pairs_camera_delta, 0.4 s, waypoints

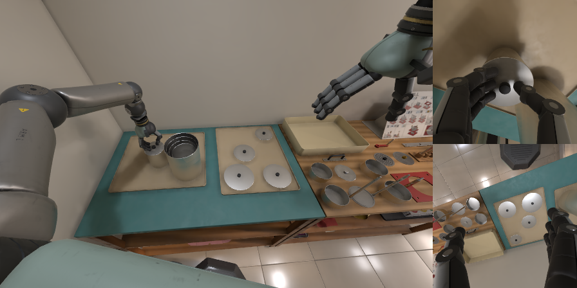R 311 -74 343, 0 67 74, -98 -14 13, 126, tips 0 -75 145, 23 74 147, 0 74 147, -23 74 147. L -340 2 821, 1 67 74, 89 -34 30, 27, tips 0 23 145, 23 -19 146, 0 -21 147, -23 -22 147. Base. Camera 753, 0 -67 -74

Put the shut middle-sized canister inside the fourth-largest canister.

R: position x=+1 y=+0 z=+1 rotation rx=+0.1 ry=+0.0 rz=+0.0 thumb thumb_x=+0 thumb_y=+0 thumb_z=+0 index index_x=+0 index_y=+0 index_z=+0 middle middle_x=+0 middle_y=+0 middle_z=+0 ring ring_x=+0 ring_y=+0 ring_z=+0 | L: position x=+1 y=+2 z=+1 grip=-3 thumb thumb_x=+0 thumb_y=-2 thumb_z=+1 index index_x=+0 index_y=-1 index_z=+0 middle middle_x=+0 middle_y=+3 middle_z=-1 ring ring_x=+0 ring_y=+3 ring_z=-1 | base forward=+0 left=+0 turn_left=+0.0
